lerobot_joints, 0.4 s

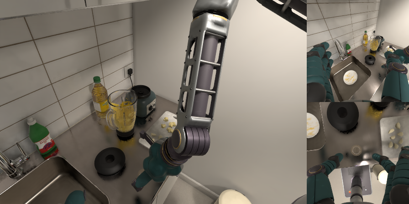R joints 5 61 15 133 48 -50 48, 542 -73 90, 37 -6 -93, -12 -99 2, 112, tips 0 -72 232, 37 158 212, 0 68 234, -37 157 213. L joints 42 24 -7 133 -93 -65 95, 589 298 438, 73 -63 -25, -66 -74 -6, 202, tips 0 120 232, 37 -117 234, 0 -117 234, -37 -117 234. Torso joints 368. Camera 359 227 740, 41 -66 -63, -83 -56 5
{"right_j1.pos": 5.4, "right_j2.pos": 61.1, "right_j3.pos": 15.1, "right_j4.pos": 132.5, "right_j5.pos": 48.1, "right_j6.pos": -50.3, "right_j7.pos": 48.1, "right_grip.pos": 55, "right_thumb_x.pos": 0.0, "right_thumb_y.pos": -71.7, "right_thumb_z.pos": 231.8, "right_index_x.pos": 36.8, "right_index_y.pos": 157.9, "right_index_z.pos": 212.3, "right_middle_x.pos": 0.0, "right_middle_y.pos": 68.3, "right_middle_z.pos": 234.2, "right_ring_x.pos": -36.8, "right_ring_y.pos": 157.2, "right_ring_z.pos": 212.8, "left_j1.pos": 41.7, "left_j2.pos": 23.8, "left_j3.pos": -6.6, "left_j4.pos": 133.2, "left_j5.pos": -93.4, "left_j6.pos": -64.9, "left_j7.pos": 95.4, "left_grip.pos": 100, "left_thumb_x.pos": 0.0, "left_thumb_y.pos": 119.5, "left_thumb_z.pos": 231.8, "left_index_x.pos": 36.8, "left_index_y.pos": -116.9, "left_index_z.pos": 234.5, "left_middle_x.pos": 0.0, "left_middle_y.pos": -116.9, "left_middle_z.pos": 234.5, "left_ring_x.pos": -36.8, "left_ring_y.pos": -116.9, "left_ring_z.pos": 234.5, "t1.pos": 368.3}

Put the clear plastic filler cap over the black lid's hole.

{"right_j1.pos": 1.3, "right_j2.pos": 67.2, "right_j3.pos": 17.8, "right_j4.pos": 129.8, "right_j5.pos": 53.1, "right_j6.pos": -63.6, "right_j7.pos": 61.5, "right_grip.pos": 55, "right_thumb_x.pos": 0.0, "right_thumb_y.pos": -71.4, "right_thumb_z.pos": 231.8, "right_index_x.pos": 36.9, "right_index_y.pos": 164.2, "right_index_z.pos": 206.8, "right_middle_x.pos": 0.0, "right_middle_y.pos": 68.1, "right_middle_z.pos": 234.4, "right_ring_x.pos": -36.9, "right_ring_y.pos": 164.3, "right_ring_z.pos": 206.6, "left_j1.pos": 41.7, "left_j2.pos": 23.8, "left_j3.pos": -6.6, "left_j4.pos": 133.1, "left_j5.pos": -93.5, "left_j6.pos": -65.0, "left_j7.pos": 95.4, "left_grip.pos": 100, "left_thumb_x.pos": 0.0, "left_thumb_y.pos": 119.6, "left_thumb_z.pos": 231.8, "left_index_x.pos": 36.8, "left_index_y.pos": -116.9, "left_index_z.pos": 234.5, "left_middle_x.pos": 0.0, "left_middle_y.pos": -116.9, "left_middle_z.pos": 234.5, "left_ring_x.pos": -36.8, "left_ring_y.pos": -116.9, "left_ring_z.pos": 234.5, "t1.pos": 368.3}
